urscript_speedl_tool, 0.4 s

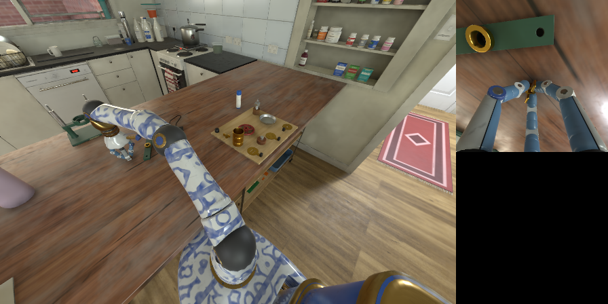R -474 540 500, -4 100 6, -37 4 -93, 11, tips 0 -13 147, 9 5 146, -14 8 146. Base. Head -46 46. Camera 556, 0 72 70, 100 0 0

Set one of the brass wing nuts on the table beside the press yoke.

speedl(in_tool([0.000, 0.000, 0.000, 0.00, 0.00, 0.00]), a=5)
rq_move(203)
set_thumb([0.003, -0.058, 0.012])
set_index([0.046, 0.032, 0.011])
set_middle([-0.046, 0.035, 0.013])
set_base([0.000, 0.000, 0.000])
set_head([0.00, 0.00])
